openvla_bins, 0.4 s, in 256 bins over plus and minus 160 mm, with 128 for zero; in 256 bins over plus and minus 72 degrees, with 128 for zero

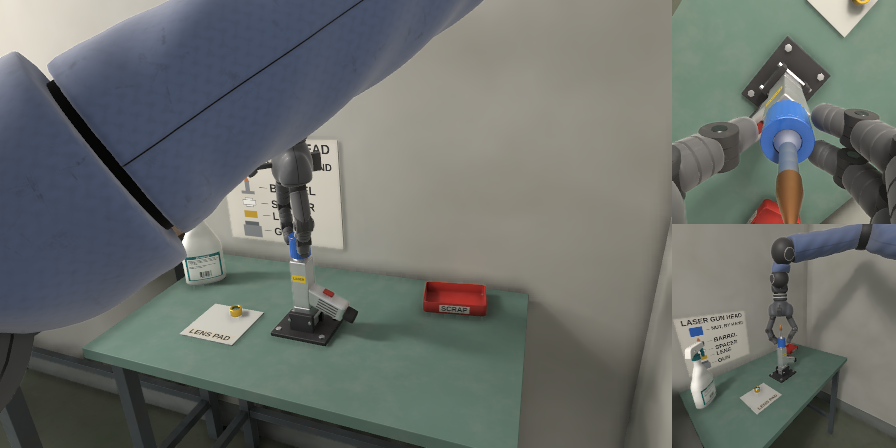R -65 26 860, 7 93 37, -25 -34 91, 38, tips 0 -31 177, 15 30 178, -15 29 178. Base. Camera 525, -6 -93 -36

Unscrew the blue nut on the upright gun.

127 128 127 132 181 149 64 128 128 128 128 128 128 128 128 128 128 128 128
